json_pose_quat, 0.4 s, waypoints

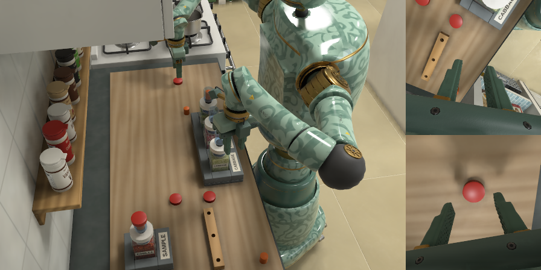R 403 -300 71, 1 1 -100, 9 -100 0, 56. L 315 297 241, 0 0 -100, -96 -28 0, 32. Base. Camera 517 1010 1037, -11 -69 -71, -99 16 0
{"right": {"position": [0.403, -0.300, 0.071], "rotation": [0.003, -0.999, -0.045, -0.004], "gripper": 0.056}, "left": {"position": [0.315, 0.297, 0.241], "rotation": [0.000, -0.801, 0.599, -0.001], "gripper": 0.032}, "base": [0.000, 0.000, 0.000]}

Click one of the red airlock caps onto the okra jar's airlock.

{"left": {"position": [0.301, 0.342, 0.241], "rotation": [0.003, -0.801, 0.599, 0.003]}}
